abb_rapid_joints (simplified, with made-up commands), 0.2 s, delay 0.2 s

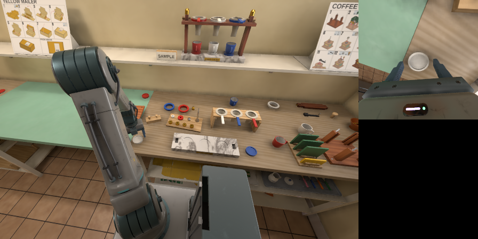R joints 59 27 -6 123 5 31 -8, 241 -373 890, 0 0 -100, -87 -50 0, 78. Torso joints 521. Base. Head -83 46. Camera -66 70 1533, 8 -69 -72, -99 -12 0
MoveAbsJ [59.1,26.6,-5.9,122.6,4.9,31.2,-8.5], v10, fine, tool0;
g_MoveTo 78.0;
Set_torso [520.6];
Set_base [0.0,0.0,0.0];
Set_head [-83.0,45.8];

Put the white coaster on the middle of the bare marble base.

MoveAbsJ [60.0,28.2,-5.0,122.9,4.6,29.3,-8.3], v40, fine, tool0;
